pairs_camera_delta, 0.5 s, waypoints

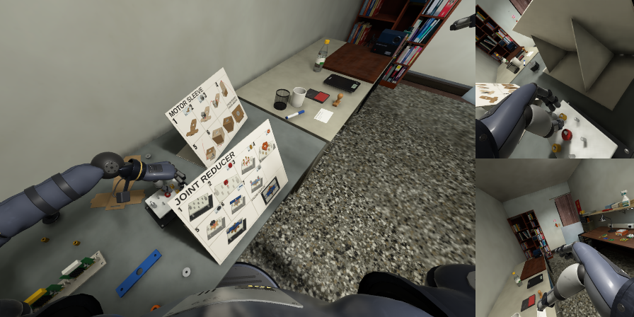R 441 -249 285, -1 -47 88, 94 -30 -16, 96, tips 15 -12 123, 21 106 124, 4 106 125, -13 107 122, -28 104 102. L -230 107 625, 9 61 79, -90 39 -20, 23, tips 16 -28 125, 24 -66 126, 7 -65 125, -10 -41 58, -22 -41 52. Base. Camera 654, 0 -62 -79

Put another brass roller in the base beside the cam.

R: position x=+0 y=+0 z=+0 | L: position x=+0 y=-28 z=-37 rotation rx=+6.7 ry=+2.0 rz=-12.3 grip=+9 thumb thumb_x=-1 thumb_y=+4 thumb_z=+0 index index_x=+0 index_y=-5 index_z=+0 middle middle_x=+0 middle_y=-5 middle_z=+0 ring ring_x=+0 ring_y=+1 ring_z=+6 little little_x=+1 little_y=+2 little_z=+6 | base forward=+0 left=+0 turn_left=+0.0
